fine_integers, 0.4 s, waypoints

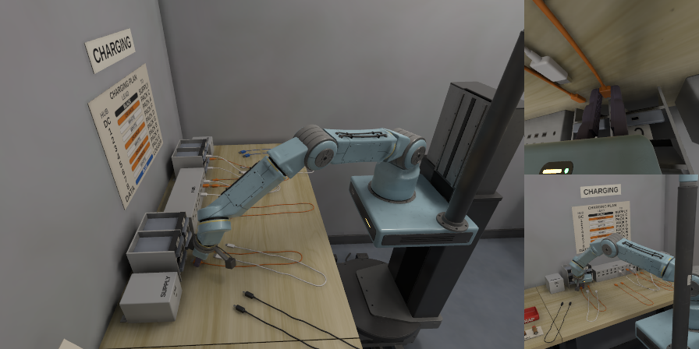R 744 266 15, 36 -10 -93, 26 97 0, 14. Base. Camera 555 872 707, -1 -84 -54, -100 3 -2
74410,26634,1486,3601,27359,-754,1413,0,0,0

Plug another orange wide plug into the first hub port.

73368,26071,4179,3421,27343,-689,32,4,17,0
